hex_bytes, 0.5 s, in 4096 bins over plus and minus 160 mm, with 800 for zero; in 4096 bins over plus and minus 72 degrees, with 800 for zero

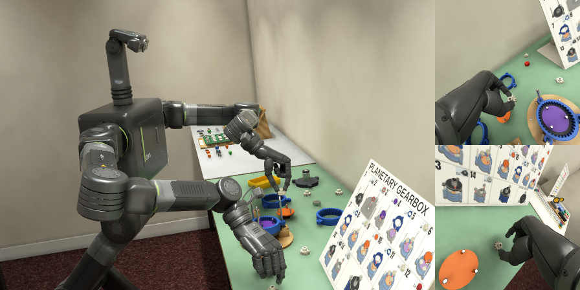R 55 581 978, 4 100 -4, 67 -6 -74, 19, tips 15 23 124, 15 71 126, 7 43 74, -10 40 66, -21 40 59. L 137 492 1333, 4 98 -20, -100 4 3, 3, tips 16 -33 124, 16 -57 125, 7 -45 65, -10 -42 58, -21 -41 53. Base. Camera 628, -3 24 97, 99 12 0

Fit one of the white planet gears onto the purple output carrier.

8088017FE800800800CB0800800800800800800800800800800800800800800800C33AE2954778815A91FFF7F48117FC7F57E97FE80180D81680280B818800800800800800800
